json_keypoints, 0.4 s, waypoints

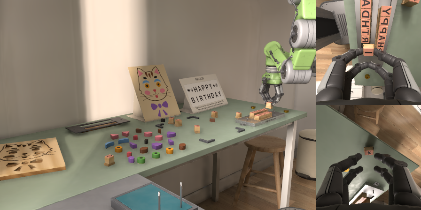R 386 -305 816, -3 7 -100, -91 -42 0, 28, tips 19 -22 147, 18 22 146, -18 22 146, -18 -22 146. L 287 -86 843, 0 -6 -100, 99 -12 0, 17, tips 19 16 146, 18 -17 146, -18 -5 142, -18 5 142. Base. Camera -296 1433 1170, 65 -73 -22, -75 -66 0
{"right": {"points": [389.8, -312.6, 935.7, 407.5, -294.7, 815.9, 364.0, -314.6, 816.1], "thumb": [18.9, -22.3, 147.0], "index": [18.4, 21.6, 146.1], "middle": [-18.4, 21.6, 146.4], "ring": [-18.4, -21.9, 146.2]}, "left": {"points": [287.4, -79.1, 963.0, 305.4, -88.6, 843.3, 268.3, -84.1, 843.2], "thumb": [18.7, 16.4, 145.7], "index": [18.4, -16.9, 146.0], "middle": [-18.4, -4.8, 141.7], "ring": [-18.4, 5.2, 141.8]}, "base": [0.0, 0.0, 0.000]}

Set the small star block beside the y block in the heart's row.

{"right": {"points": [389.7, -312.5, 933.7, 407.1, -294.8, 813.9, 364.4, -314.5, 814.1], "index": [18.4, 21.7, 146.1], "middle": [-18.4, 21.1, 146.4], "ring": [-18.4, -22.0, 146.1]}, "left": {"points": [277.9, -84.4, 934.9, 287.8, -94.2, 815.2, 265.3, -91.3, 815.3], "thumb": [18.7, -8.1, 133.3], "index": [18.4, 17.3, 127.1], "middle": [-18.4, 16.8, 128.5], "ring": [-18.4, -16.6, 128.6]}}
